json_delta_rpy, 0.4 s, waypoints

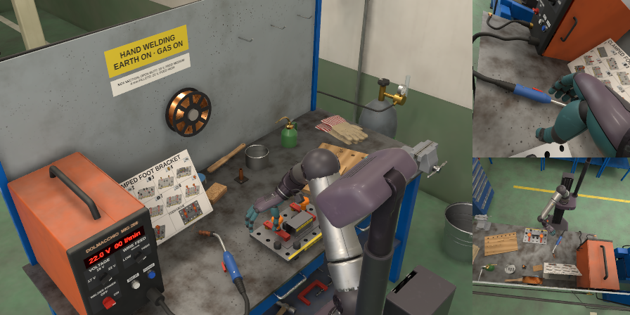R 529 -120 167, -3 20 -98, 56 81 15, 66, tips 14 7 125, 21 88 126, 4 88 126, -13 88 121, -27 88 109. Base. Camera -373 750 1332, 63 -53 -57, -67 -74 -5

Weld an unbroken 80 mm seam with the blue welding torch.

{"arm": {"position": {"x": -94.2, "y": -152.7, "z": 2.1}, "rotation": {"roll": -2.9, "pitch": -5.0, "yaw": -26.2}, "thumb": {"thumb_x": -0.4, "thumb_y": 0.2, "thumb_z": -0.2}, "index": {"index_x": 0.2, "index_y": -0.5, "index_z": -0.5}, "middle": {"middle_x": 0.0, "middle_y": -0.1, "middle_z": 0.0}, "ring": {"ring_x": 0.1, "ring_y": -0.2, "ring_z": 0.0}, "little": {"little_x": -0.2, "little_y": 1.2, "little_z": 0.0}}, "base": {"forward": 0.0, "left": -0.1, "turn_left": 0.0}}
